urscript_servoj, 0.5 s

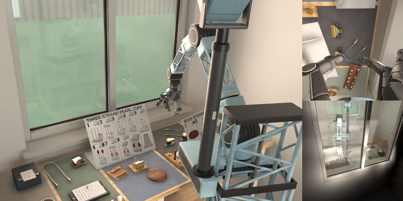R joints -14 40 -8 99 8 41 -17, 743 103 192, 1 1 -100, 94 33 1, 41, tips 0 -39 164, 30 125 157, 0 25 160, -30 125 157. Torso joints 545. Camera -957 645 1054, 89 -21 -40, -21 -98 4
servoj([-0.2442, 0.6902, -0.1342, 1.7288, 0.1406, 0.7237, -0.3053])
rq_move(186)
set_thumb([0.000, -0.039, 0.164])
set_index([0.030, 0.125, 0.157])
set_middle([0.000, 0.025, 0.160])
set_ring([-0.030, 0.125, 0.157])
set_torso([0.545])

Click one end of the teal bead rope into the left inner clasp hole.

servoj([-0.3101, 0.7387, -0.2204, 1.7291, 0.2421, 0.6800, -0.0204])
rq_move(215)
set_thumb([0.000, -0.026, 0.158])
set_index([0.030, 0.124, 0.157])
set_middle([0.000, 0.021, 0.160])
set_ring([-0.030, 0.124, 0.157])
